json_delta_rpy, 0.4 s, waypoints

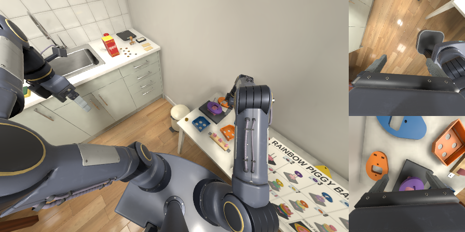R 621 -140 99, 0 0 -100, -100 -3 0, 103. L 150 470 411, 0 0 -100, 0 -100 0, 110. Base. Camera 37 27 750, 49 20 -85, 37 -93 0

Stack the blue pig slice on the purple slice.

{"right": {"position": {"x": 10.2, "y": -78.5, "z": -12.1}, "rotation": {"roll": 0.0, "pitch": 0.3, "yaw": 30.1}}, "left": {"position": {"x": -0.3, "y": -0.1, "z": 0.1}, "rotation": {"roll": 0.1, "pitch": -0.1, "yaw": 0.0}}}
